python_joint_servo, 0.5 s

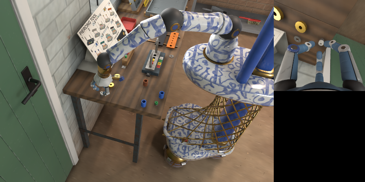R joints -38 68 -7 61 -8 48 -39, 601 305 812, 18 -14 -97, 19 98 -11, 30, tips 0 -23 147, 20 11 147, -20 11 147. Torso joints 573. Base. Camera 230 1047 1745, 16 -64 -75, -96 -29 5
arm.servo_j([-0.666, 1.179, -0.125, 1.065, -0.147, 0.841, -0.675])
arm.gripper.move(0.030)
arm.move_thumb(0.000, -0.023, 0.147)
arm.move_index(0.020, 0.011, 0.147)
arm.move_middle(-0.020, 0.011, 0.147)
torso.move(0.573)
base.move(0.000, 0.000, 0.000)

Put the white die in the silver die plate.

arm.servo_j([-0.657, 1.249, -0.122, 1.005, -0.149, 0.830, -0.673])
arm.gripper.move(0.017)
arm.move_thumb(0.000, -0.016, 0.147)
arm.move_index(0.014, 0.008, 0.147)
arm.move_middle(-0.014, 0.008, 0.147)
